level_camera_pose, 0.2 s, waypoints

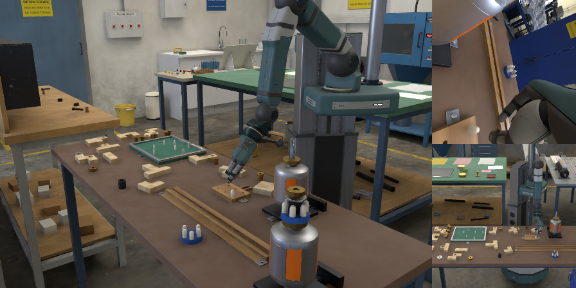R 43 488 1217, -39 91 17, -42 -1 -91, 8, tips 15 31 124, 15 63 126, 7 43 74. Base. Camera 569, -1 29 96, 100 2 0
R511622554461591517458499409008t500500500i500500500m500500500 B500500500

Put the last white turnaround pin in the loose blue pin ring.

R511627556461590518457499410006i501499500
